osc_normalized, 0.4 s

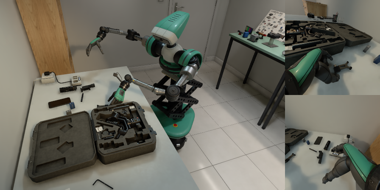R 613 -367 971, 19 57 -80, 94 -33 -1, 96, tips 15 -12 123, 21 106 124, 4 106 125, -13 107 122, -28 104 102. L 731 50 776, 60 -34 -72, -49 -87 0, 38, tips 15 -10 124, 15 -83 125, 6 -44 74, -10 -40 66, -21 -39 60. Base. Camera 1183 1031 1615, -49 -65 -58, -81 59 2

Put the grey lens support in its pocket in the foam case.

[0.000, 0.000, 0.000, 0.000, 0.000, 0.000, -1.00, 0.000, 0.000, 0.000, 0.000, 0.000, 0.000, 0.000, 0.000, 0.000, 0.000, 0.000, 0.000, 0.000, 0.000, 0.000, 0.074, -0.033, -0.115, 0.000, 0.000, 0.000, 0.39, 0.000, -0.039, 0.000, 0.000, 0.033, 0.000, 0.000, 0.000, 0.000, 0.000, 0.000, 0.000, 0.000, 0.000, 0.000, 0.000, 0.000, 0.000]
